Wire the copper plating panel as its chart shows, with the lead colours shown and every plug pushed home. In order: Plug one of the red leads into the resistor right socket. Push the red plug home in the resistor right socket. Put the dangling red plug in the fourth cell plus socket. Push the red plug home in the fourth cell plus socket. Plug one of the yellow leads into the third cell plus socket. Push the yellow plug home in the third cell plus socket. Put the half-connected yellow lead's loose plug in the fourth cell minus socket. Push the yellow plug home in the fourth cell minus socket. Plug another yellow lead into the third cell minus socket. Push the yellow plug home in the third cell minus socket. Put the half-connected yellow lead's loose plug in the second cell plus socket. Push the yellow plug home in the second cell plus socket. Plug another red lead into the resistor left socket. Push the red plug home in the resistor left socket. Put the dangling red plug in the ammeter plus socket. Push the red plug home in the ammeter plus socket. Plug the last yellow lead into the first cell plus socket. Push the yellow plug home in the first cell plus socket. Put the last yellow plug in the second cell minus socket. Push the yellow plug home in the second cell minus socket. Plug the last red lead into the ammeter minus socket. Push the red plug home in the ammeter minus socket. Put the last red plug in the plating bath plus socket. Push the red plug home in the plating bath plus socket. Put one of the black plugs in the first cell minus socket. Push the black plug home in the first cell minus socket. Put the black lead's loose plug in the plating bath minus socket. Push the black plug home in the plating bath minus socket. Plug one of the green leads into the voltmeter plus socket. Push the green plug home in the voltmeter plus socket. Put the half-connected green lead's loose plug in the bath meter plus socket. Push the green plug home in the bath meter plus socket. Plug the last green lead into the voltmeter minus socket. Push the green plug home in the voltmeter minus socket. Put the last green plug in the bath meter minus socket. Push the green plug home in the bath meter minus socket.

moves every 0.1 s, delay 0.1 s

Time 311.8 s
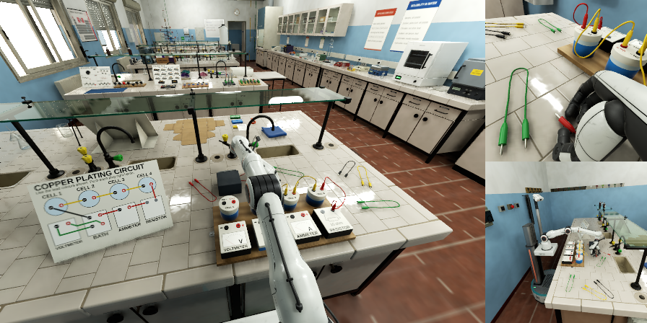C536 R537682450528590534568506427010t524544655i525590657m509561605r486557594l470555585e514604350

R500500499
R500501499
R500502499i499500499
R500499499
hold
hold
R501499499
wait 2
Rt500502500i500498501
Rt500505500i500496501
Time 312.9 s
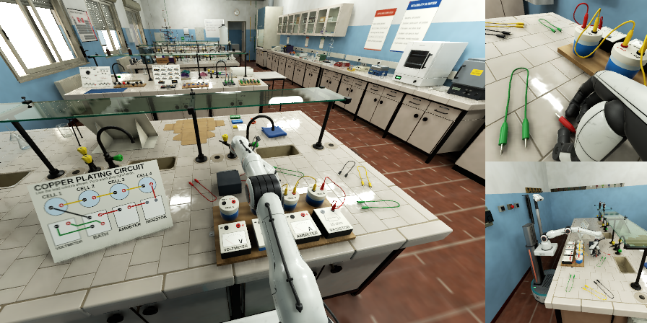C536 R537682450528590534569506427009t524545655i525589657m509561605r486557594l470555585e514605350

Ri500495500
Ri501494500
Rt500502500i501494500
Rt500502500i501494500
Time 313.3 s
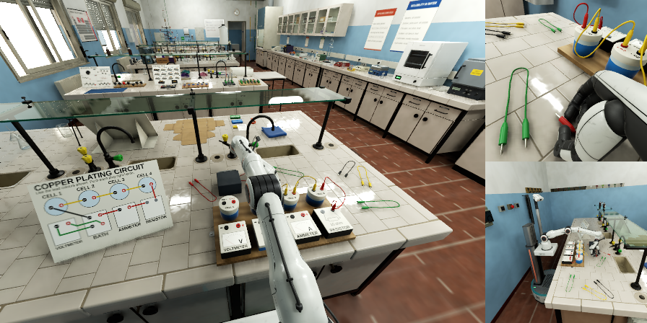C536 R537682450528590534569506427001t524549655i526582657m509561605r486557594l470555585e514605350

Rt500503500i500494500
Rt500504499i500494499
R501500499t500502498i500497498m500500499l500500499
R500501499t501504497i501496496m500500496r500501496l500501497
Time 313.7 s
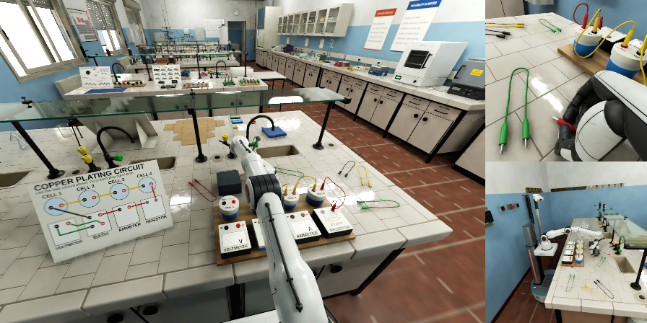C536 R537682450528590534569506427000t524552655i526579657m509561605r486557594l470555584e514605350

Rt501504497i501495496m500500495r500500496l501501496
Rm500500495r500500496l501501496
R501500499t501506498i501494498m500500495r500500496l501501496
Rm500500496r500500496
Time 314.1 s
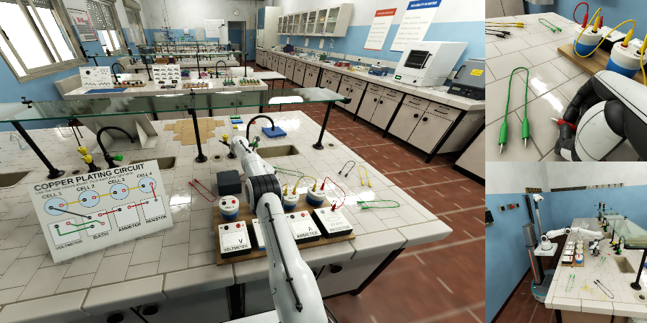C536 R537682450528590534568506427000t525552653i526578656m509562599r486557588l470557579e514605350

Rt501505499i501495499m500500496r500501496l500501497
R501501499t501506498i501495497m500500496r500501496l500501497
Ri501494497m500500496r499501496l500501497
Rt500508497i501493496m500500496r499501496l500501497
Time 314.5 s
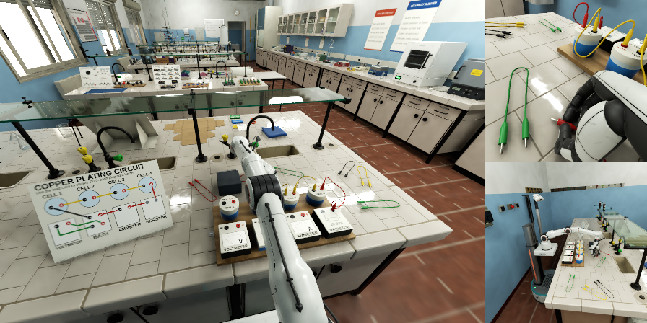C536 R537682451528590534568506427000t525552654i526578656m509562593r486558582l470558575e514605350

Rm500501497l500501497
Rt501508497m500502498r500502498l500501498
Rm500502498
hold
Rr499502499
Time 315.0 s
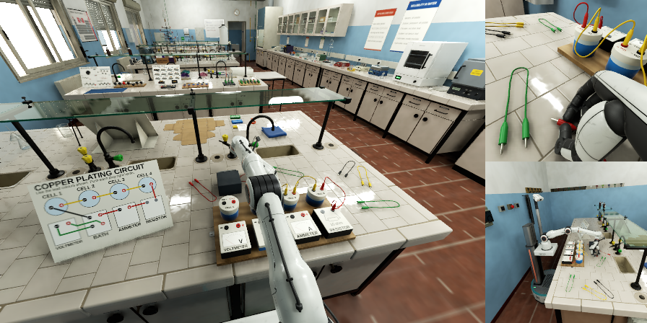C536 R537682451528590534568506427000t524552654i526578656m509564589r486560580l469559572e514605350

R501498499
R501493499499499500500
R501485499499497500500t501506498i501494497
R502472497498493500500t501503498i501496498
R503459496496489500500t501503499i501497499
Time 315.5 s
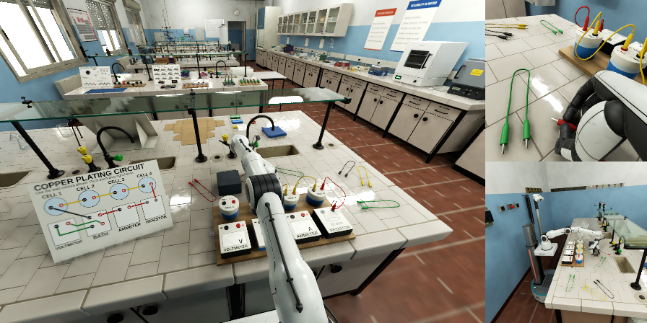C536 R538676450527590534573504431000t524552654i526578656m509564589r485561579l469559572e514599348

R504451493493482500500t501504498i501496498
R505449491491476499500t501505498i501495497
R505447490489473498500t501506497i501494496
R505447490488472497500t501507497i501493496
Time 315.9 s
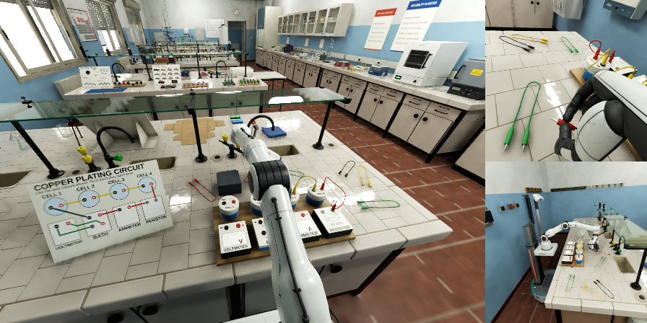C536 R539654447517594529591496460000t525552654i527578656m509564589r485561579l469559572e517578337

R505447490488471496500t501508496
R505447490488472495500
R504447490488472493500t501509496i501492496
R504448490489472492500
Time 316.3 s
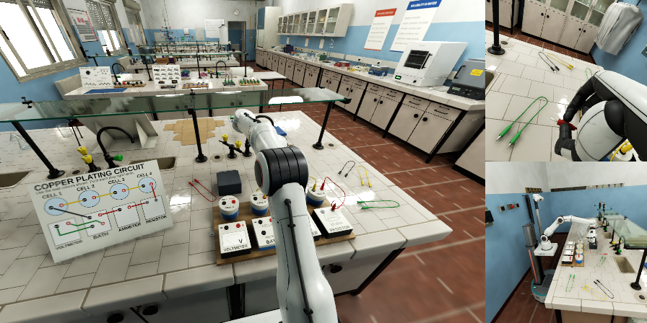C536 R540634444513597519599487499000t524552654i526578656m509564589r485561579l469559572e520563324

R503448490489473490500
R502449491489474489500
R501451492488474488500
R500452493488474487500
